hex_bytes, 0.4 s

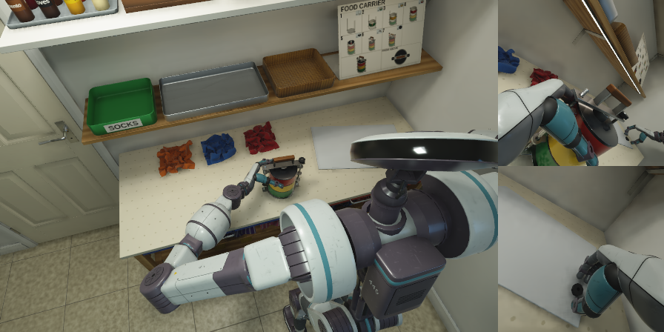R 780 1196 917, 0 100 -1, -2 1 100, 45, tips 21 25 153, 33 90 155, 9 91 155. L 103 1100 741, 96 26 14, 14 0 -99, 117, tips 21 11 152, 29 -127 154, 6 -125 155. Base. Camera 2036, -2 81 58, 100 2 0

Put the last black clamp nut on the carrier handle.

80F803890800800800B427FB85A7FC8007AC8008007A57FF80080080080080080025E800800800800800800800800800800800800
